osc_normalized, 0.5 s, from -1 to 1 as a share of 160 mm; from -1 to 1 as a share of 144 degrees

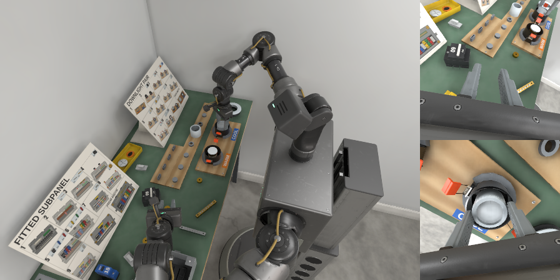R 395 -403 61, 0 0 -100, 77 -64 0, 56. L 450 146 160, 30 -78 -54, -93 -36 0, 30. Base. Camera 148 536 1024, 21 -63 -75, -95 -30 -2

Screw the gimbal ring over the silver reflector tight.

[0.000, 0.000, 0.000, 0.000, 0.000, -0.003, -0.27, 0.000, 0.000, 0.000, 0.000, 0.000, 0.000, 0.46, 0.000, 0.000, 0.000]
